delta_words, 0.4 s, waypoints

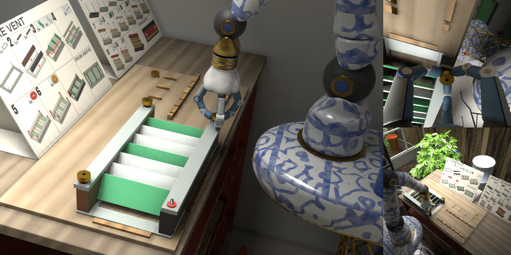R 119 623 1090, 0 100 0, 86 0 -51, 22, tips 0 -19 133, 16 9 134, -17 10 134. Camera 707, 5 51 86, 100 -9 0

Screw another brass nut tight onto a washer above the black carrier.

R right 0 cw 37 close 17t500508494i486493490m513491490
